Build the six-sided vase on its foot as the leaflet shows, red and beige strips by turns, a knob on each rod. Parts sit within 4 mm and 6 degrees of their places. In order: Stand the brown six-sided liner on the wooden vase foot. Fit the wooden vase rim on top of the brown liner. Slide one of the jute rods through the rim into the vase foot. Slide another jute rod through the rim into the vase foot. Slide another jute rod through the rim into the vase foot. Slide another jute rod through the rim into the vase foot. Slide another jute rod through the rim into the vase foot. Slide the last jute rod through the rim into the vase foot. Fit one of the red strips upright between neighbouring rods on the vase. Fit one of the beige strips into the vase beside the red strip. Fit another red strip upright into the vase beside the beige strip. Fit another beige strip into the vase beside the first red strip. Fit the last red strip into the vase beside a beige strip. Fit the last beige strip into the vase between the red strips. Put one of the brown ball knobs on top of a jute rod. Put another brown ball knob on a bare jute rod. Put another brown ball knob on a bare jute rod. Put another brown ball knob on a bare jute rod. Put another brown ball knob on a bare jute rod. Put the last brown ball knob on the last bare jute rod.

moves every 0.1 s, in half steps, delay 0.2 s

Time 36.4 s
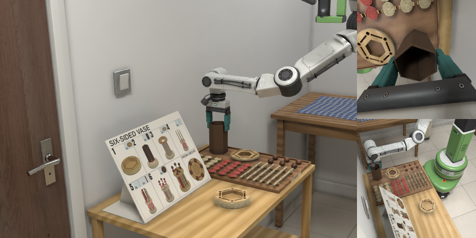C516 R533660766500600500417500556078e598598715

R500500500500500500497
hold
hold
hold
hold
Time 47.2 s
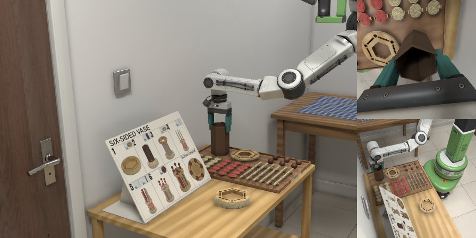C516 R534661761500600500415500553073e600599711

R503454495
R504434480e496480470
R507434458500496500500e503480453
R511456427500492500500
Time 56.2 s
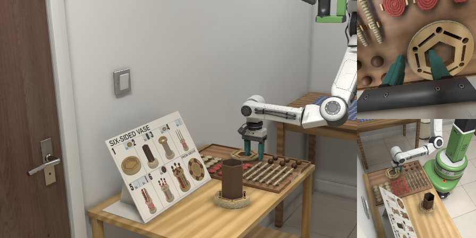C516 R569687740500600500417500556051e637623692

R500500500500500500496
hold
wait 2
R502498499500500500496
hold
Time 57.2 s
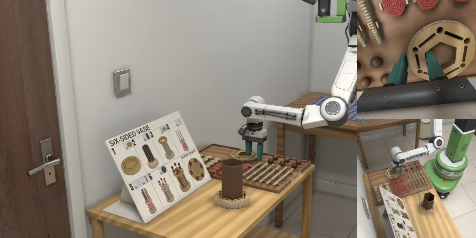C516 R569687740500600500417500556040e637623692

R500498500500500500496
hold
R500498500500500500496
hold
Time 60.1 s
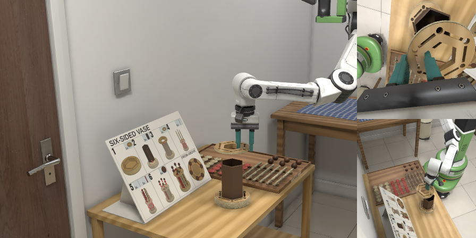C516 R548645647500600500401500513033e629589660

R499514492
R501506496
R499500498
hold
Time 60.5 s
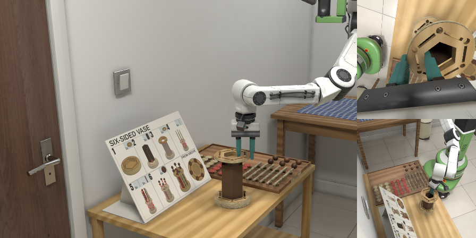C516 R547649642500600500401500511033e628589660

hold
hold
R500502500
R500506500
R500510500
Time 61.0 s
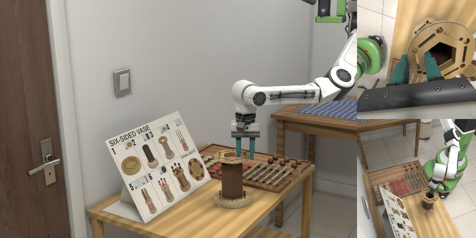C516 R547649642500600500401500511033e628589661

R500510500
R500510500
R502510499
R502512499
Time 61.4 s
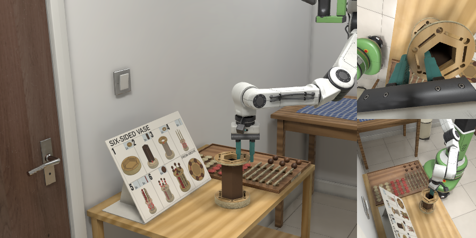C516 R547651642500600500401500511033e628589661

R500510500
R498506501
R500502500
hold
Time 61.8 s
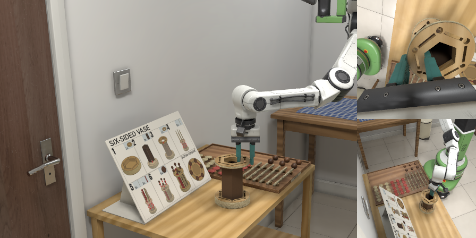C516 R547653642500600500401500511033e628590662

hold
R501500502500500500517
hold
R500498500
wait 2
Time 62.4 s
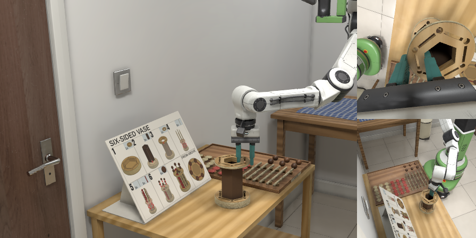C516 R547653642500600500401500511033e628590662

hold
R500498500
R500484500
R503466501500500500496
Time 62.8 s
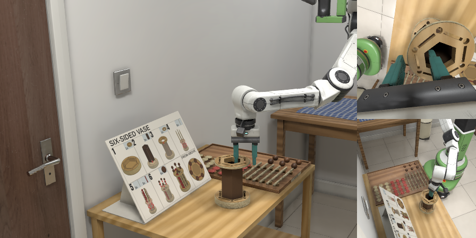C516 R547653642500600500401500511050e628590662

R510454516496502501500
R522452535492506503500
R536468557487510504500
R548490574485512505496e561542494
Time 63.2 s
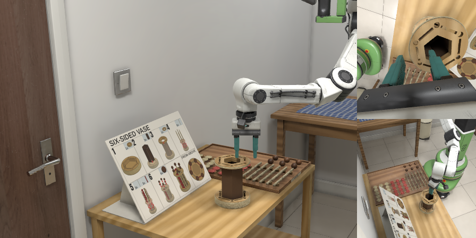C516 R549645645499600497401499513046e632591659

R553506583483514506500e563546500
R555510583481514506496
R559516581481514506500
R562522578481514506496
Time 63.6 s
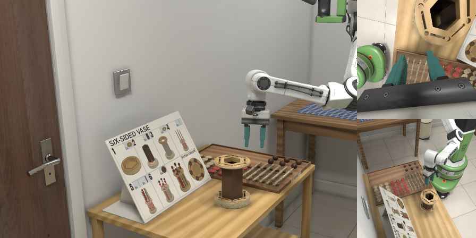C516 R560644661492598484403496523038e646601659

R565528573481514506500
R565532569480514505496
R566536564480514505500
R566540564481512506496
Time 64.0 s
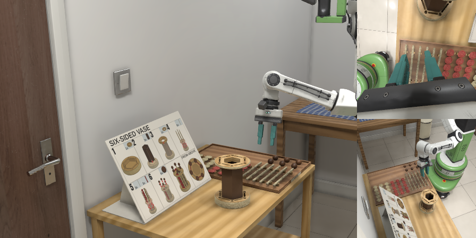C516 R574650677485594471406495533030e658610662

R568540564481512506500
R567538562481514506496
R565538562481514506500
R565540562481514506495
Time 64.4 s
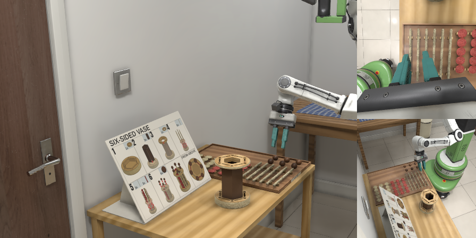C516 R588658691476588459410496543022e669614665

R567542562481514506500e511508507
R565542560482512504500e504512511
R554544554484510503500e494514515
R541546541489508504500e492512513
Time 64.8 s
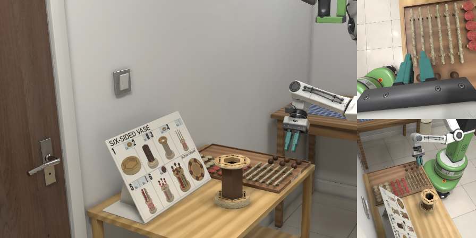C516 R602667704468580450415498552017e671615666

R527542525492506503500e495510510
R513532513
R506518504
hold
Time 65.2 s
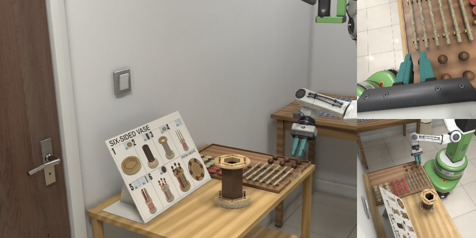C516 R608676710464576447417500556017e670617668

hold
hold
R490504489495500504500
R482508477490500508500
R476514466486500509500
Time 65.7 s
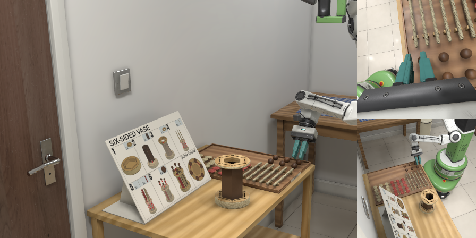C516 R608677710464576447417500556017e670617668

R474518460484500510500e495496497
R478522467490500508500
R485522480495500504500
R489520487
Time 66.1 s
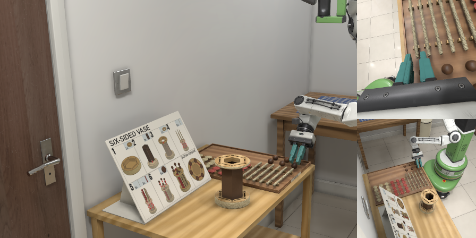C516 R603680702459568439417500556017e668616668

R492518488
hold
R499504498
hold
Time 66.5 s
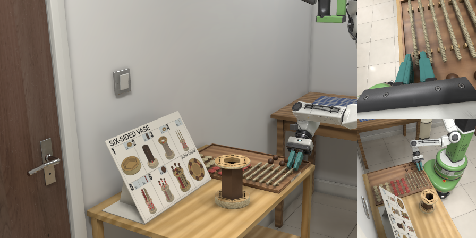C516 R601684699458567438417500556017e668617668

R500500500500500500496
hold
hold
hold
hold
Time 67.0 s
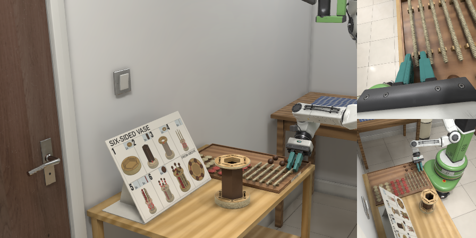C516 R601685699458567438417500556017e668617668

R502498499500500500496
hold
R500500500500500500497
hold
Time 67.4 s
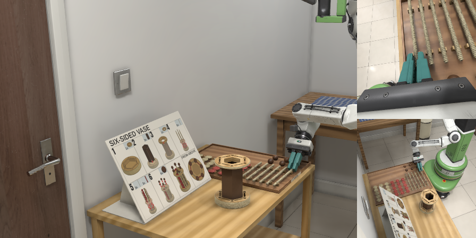C516 R601684699458567438417500556009e668616668

hold
R500488500
R500470500e506494492
R498452494504498501500e511488484
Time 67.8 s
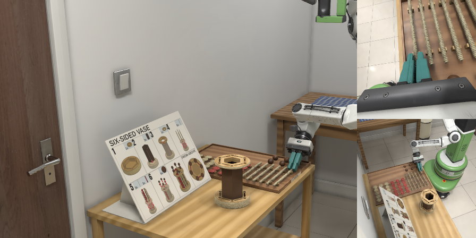C516 R601684699458567438417500556008e668616668

R494438483511492502500e520480477
R487438468520486504500e532478475
R483450457527480506500
R482458453530478507500
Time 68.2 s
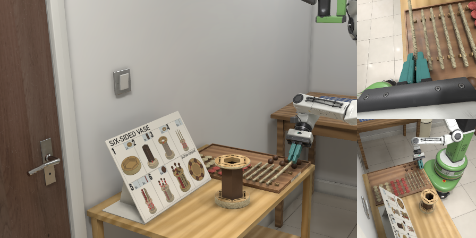C516 R599672696460571442414494551008e672613663

R481460451530478507500
R480462452529478505500e540490493
R480462452531478504500e535496499
R480460454532478506500e530498501
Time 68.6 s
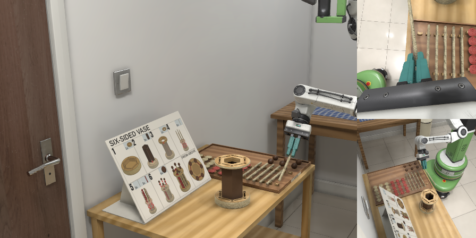C516 R595663686466581453408481534008e680609660

R480460454530478507500e523498501
R480460454530478507500e515498501
R478460455530478507500e509500501
R480460454530478507500e503502501
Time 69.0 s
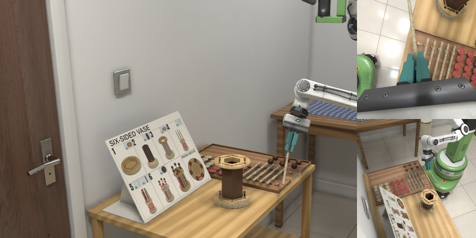C516 R592656677469588465405472515008e685609660

R480460454530480507500
R478458455532480506500
R476458455532478506500
R478460455530478507500
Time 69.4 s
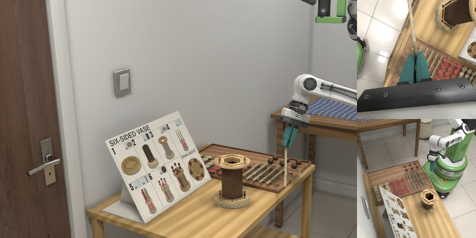C516 R587647667469593481406467493008e685609660

R478458455529478505500
R478458455529478505500
R476458455530478507500
R478456455530478507500
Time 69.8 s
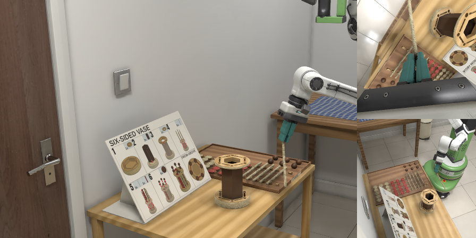C516 R582638657467594498410468470008e682607659

R478456455532478506500
R476456453532478506500
R476456453530478507500
R476456455530478507500
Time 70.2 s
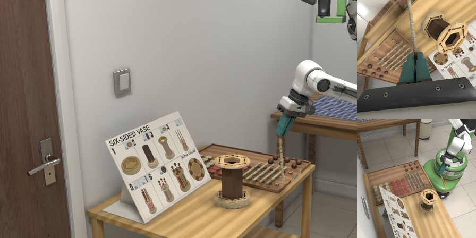C516 R577628646461591515419475447008e675603655

R476456455530478507500
R476454453530478507500
R478454453529476505500
R478458455527478506500
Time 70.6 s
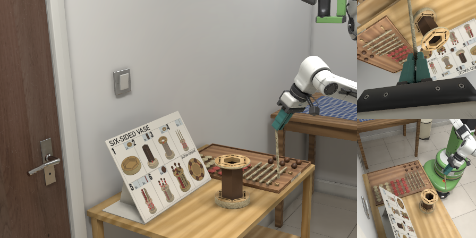C516 R571618637453584528430485430008e669599652

R478462461525482506500
R483470470520486504500
R491480480513490502500
R494488489507494502500
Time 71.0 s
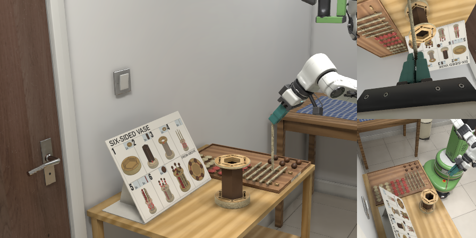C516 R567611629447577536440496420008e664595650

R498494494503496501500
R499498496
hold
hold
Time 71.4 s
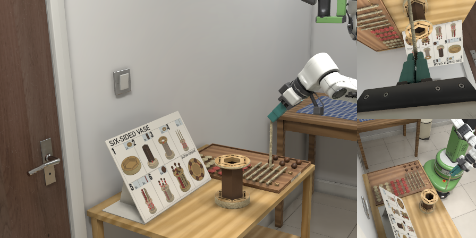C516 R566609626445574538444500417008e662593649

hold
R488490508e496490495
R472480516
R450472527
R435472539
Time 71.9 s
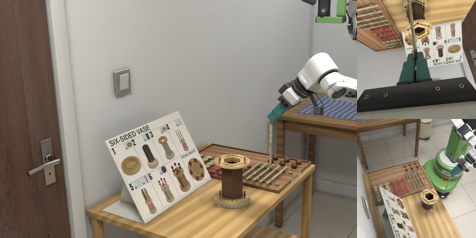C516 R565608627445575537444500417008e662592649

R421480548
R414490552
R410500553e439484512
R412504553e441482514
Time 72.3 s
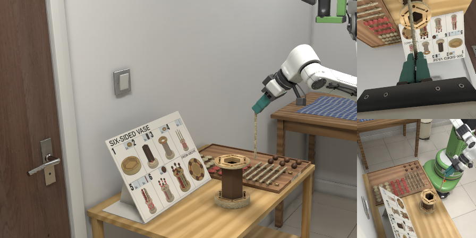C516 R552603634445575538444500417008e653588649

R420504550
R432504542
R453502529
R470500518
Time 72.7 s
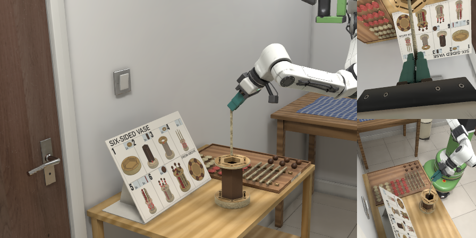C516 R532603647445575538444500417008e637584653

R486500509
R495500504
hold
hold
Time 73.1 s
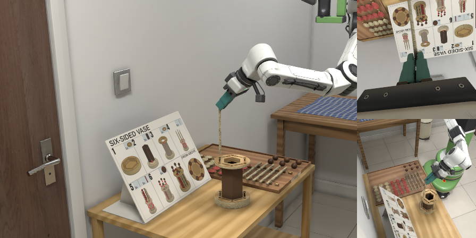C516 R526604650445575537444500417008e633583654

hold
R503506501
R503514503
R501518502
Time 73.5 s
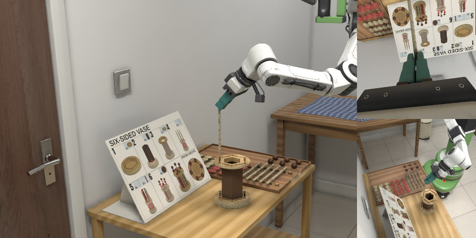C516 R526604650445575537444500417008e633584654

R500518500
R500522500
R501530502
R501546502
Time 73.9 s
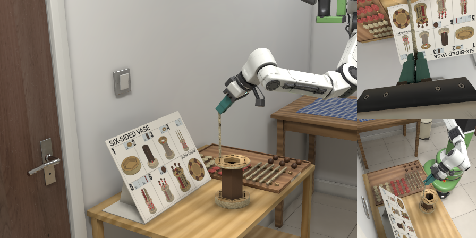C516 R526608650445575537444500417008e634586655

R500564500
R500578500e506528513
R500584500
R502580499
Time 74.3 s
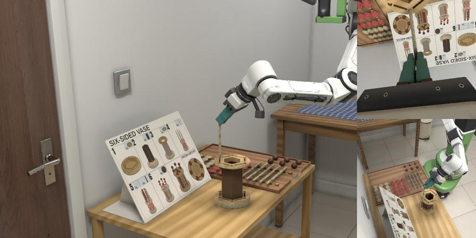C516 R526621651445575538444500417008e635591658

R500574500
R500556500
R500538500
R502526499
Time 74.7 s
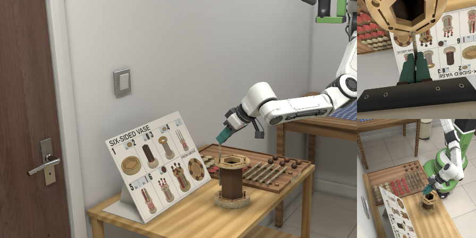C516 R526636651445574538444500417008e635596661

R502522499
R500520500
R500516500
hold
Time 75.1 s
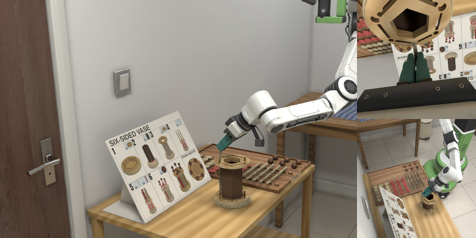C516 R526642651445574537444500417008e634598663

hold
hold
R500500500500500500512
hold
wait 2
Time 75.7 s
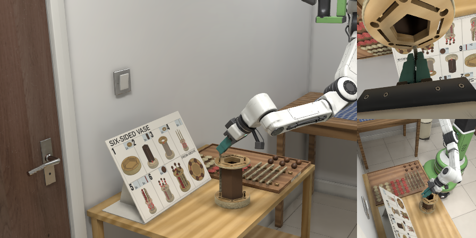C516 R526643651445575537444500417008e634599663

hold
hold
R505492496
R516478490
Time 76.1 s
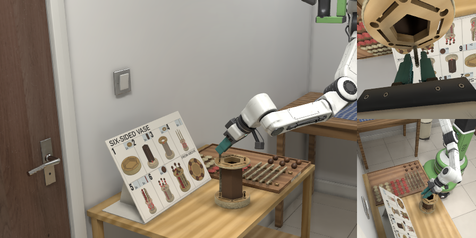C516 R526643651445575537444500417020e634599663

R532464487498502501500
R550454492491506499497e549500475
R558462508484512497500
R557482531477520495500
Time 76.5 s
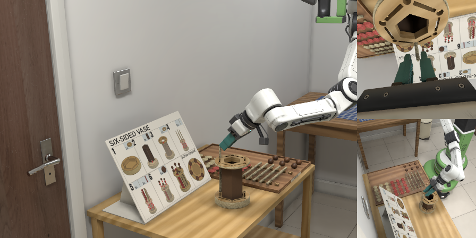C516 R533637649445576536442497418020e640599660

R552500548475524494500
R551504552472524493500
R551502552472524493500
R551504552472526493500e535506492
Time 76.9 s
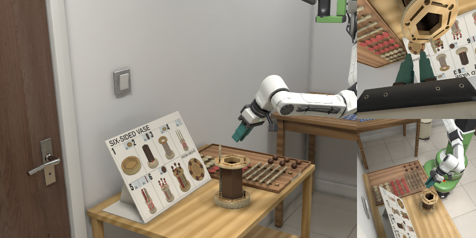C516 R544635657453584529431485429017e650602659

R551506552472526493500
R551508550470526493500
R548514549471526495500
R548518547473524494500
